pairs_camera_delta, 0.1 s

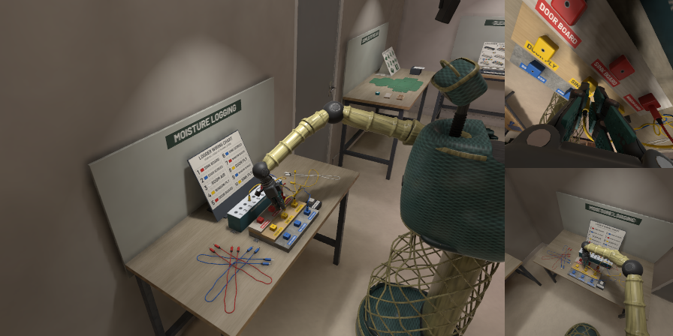R 143 195 1677, 44 79 43, 9 -52 85, 11. Base. Camera 1166, -5 -85 -52

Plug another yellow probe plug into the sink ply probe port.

position x=-1 y=+8 z=+5 rotation rx=+0.0 ry=-0.1 rz=+0.2 grip=-11 | base forward=+0 left=+0 turn_left=+0.0
